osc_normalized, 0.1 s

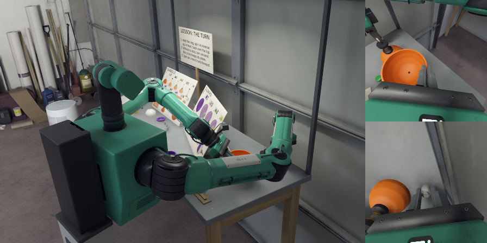R 781 -218 34, -1 -1 -100, 90 -43 0, 24. L 494 -169 127, 35 -64 -69, -92 -38 -11, 3. Base. Camera -428 -896 871, 60 68 -42, 73 -68 -7

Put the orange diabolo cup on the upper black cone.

[-0.068, -0.015, 0.104, 0.000, -0.018, -0.017, 0.72, 0.005, 0.003, 0.003, 0.000, 0.002, 0.007, 1.00, 0.000, 0.000, 0.000]
